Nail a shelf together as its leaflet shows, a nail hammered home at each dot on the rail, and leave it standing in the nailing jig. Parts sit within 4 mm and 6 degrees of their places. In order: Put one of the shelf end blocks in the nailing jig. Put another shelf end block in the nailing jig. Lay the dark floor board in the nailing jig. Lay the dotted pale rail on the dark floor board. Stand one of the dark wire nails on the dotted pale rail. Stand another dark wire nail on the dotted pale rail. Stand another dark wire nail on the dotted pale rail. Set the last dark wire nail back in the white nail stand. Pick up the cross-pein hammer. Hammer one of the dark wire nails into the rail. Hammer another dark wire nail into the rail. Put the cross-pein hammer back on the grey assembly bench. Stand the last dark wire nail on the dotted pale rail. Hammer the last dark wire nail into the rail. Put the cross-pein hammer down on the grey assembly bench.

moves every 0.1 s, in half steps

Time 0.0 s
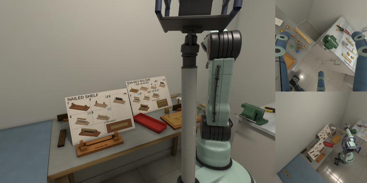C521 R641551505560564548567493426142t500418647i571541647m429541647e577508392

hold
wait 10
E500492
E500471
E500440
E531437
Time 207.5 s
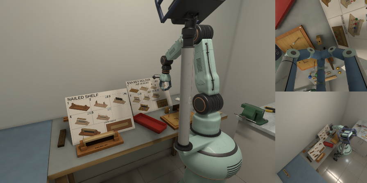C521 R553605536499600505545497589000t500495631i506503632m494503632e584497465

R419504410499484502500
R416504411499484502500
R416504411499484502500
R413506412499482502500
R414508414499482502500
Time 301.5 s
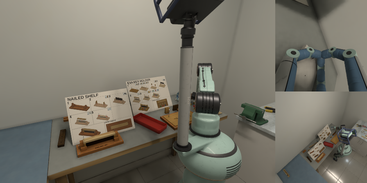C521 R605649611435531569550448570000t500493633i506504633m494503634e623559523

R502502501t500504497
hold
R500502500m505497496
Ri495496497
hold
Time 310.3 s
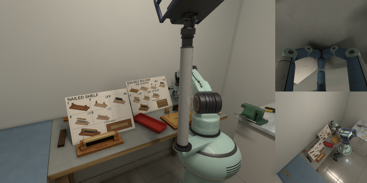C521 R605655612500600500544500590005t500490632i510505633m491506632e598565529

Rt500504501i496498500m503498501
Rt500504501i496498500m503498501
R500504500t500504500i496497499m504497500
Rt500501500i499499499m501499500
Rt500503498i496497497m504497497
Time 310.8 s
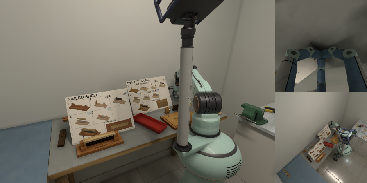C521 R605654612500600500544500590000t500494633i507504634m493505633e598565529

Rt500504497i494497495m506496496
Ri494497496
hold
hold
hold
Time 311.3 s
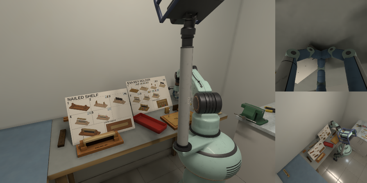C521 R605654612500600500544500590000t500494633i506503633m493505633e598565529

R500498500
R500492500
R500486500
R500482500
R500478500t500503498i497498497m503497497
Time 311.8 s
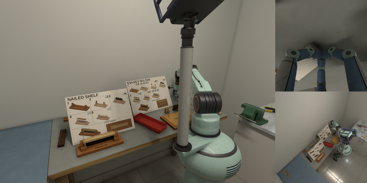C521 R605651612500600500544500590000t500494632i505503633m493505633e598563529

R500476500
R500486500
hold
hold
R503498499512498512500
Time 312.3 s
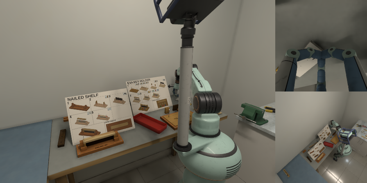C521 R604649612499600501544499590000t500494632i505503633m493505633e598561528

R503496497525498523500
R506492492536498532500
R506492490542498539500m504497497
R508492490544498540500i496497497
R509494493544498540500t500504498i496497496m505496497
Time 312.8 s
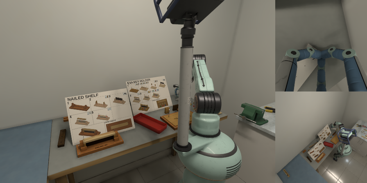C521 R605647611467588535545482587000t500494632i505503633m493505633e607543520

R509496493544500540500
R509496493546500541500
R507496494546498541500
R506498496548498542500
R504506500545498538500
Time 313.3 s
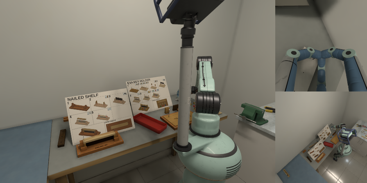C521 R606645610441549564554465577000t500494633i506503633m494505633e619546519

R504512500538498533500
R503510499524498521500
R498504499510498508500
R497500501503500503500t500502498i497498497m503497497
hold
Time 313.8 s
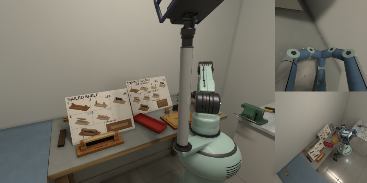C521 R606646610435531570558462571000t500494633i506503633m493505633e624555522

hold
R499504497
R500508496
R500508496
R499506497
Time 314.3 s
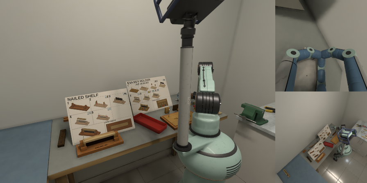C521 R606648609435531570559462571000t500494632i506503633m493505633e624556522

hold
R500502500
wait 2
R500502500
R499502502
R499502502
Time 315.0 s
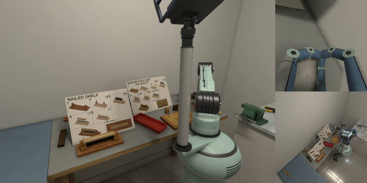C521 R606648609435531570558462572000t500494632i506503633m493505633e624557522

R499502502
hold
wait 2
R500502500
R502504501
hold
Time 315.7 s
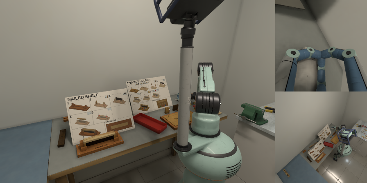C521 R606649610435531570558462572000t500494632i506503633m493505633e624557522

hold
Rt500503498i497497497m504497497
hold
Rt500504498i496496496
R500502500
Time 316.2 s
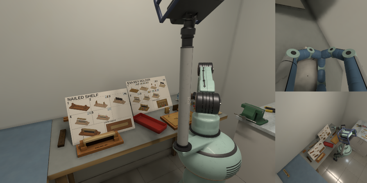C521 R606649610435531570558462572000t500494632i506503633m494505633e624557522

hold
R500504500
hold
hold
R499500502
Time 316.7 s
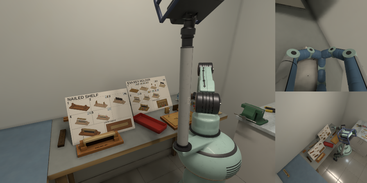C521 R606649610435531570558461572000t500494633i506504633m494505633e624558523

Ri495497496m504496496
R497500503
Rt500503498m504496497
R497500501
Rt500504498
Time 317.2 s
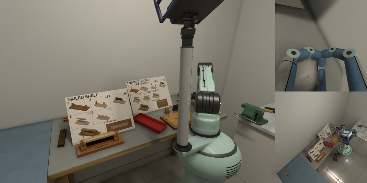C521 R606649610435531570558462572000t500494633i507504633m494505633e624558523

Rm504496496
hold
hold
R500502500
R500504500
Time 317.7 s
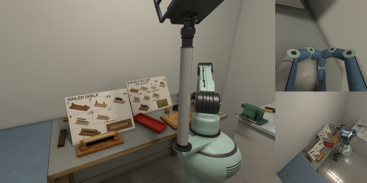C521 R606649610435531570558462572000t500494633i506504633m494505633e624558523

hold
hold
R501502498
hold
hold
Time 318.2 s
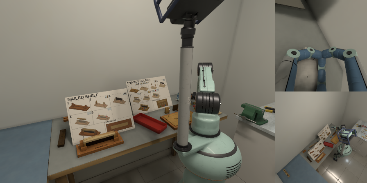C521 R606649610435531569558461572000t500495633i507504633m494505633e624558523

R501502498
hold
hold
R503500497
hold
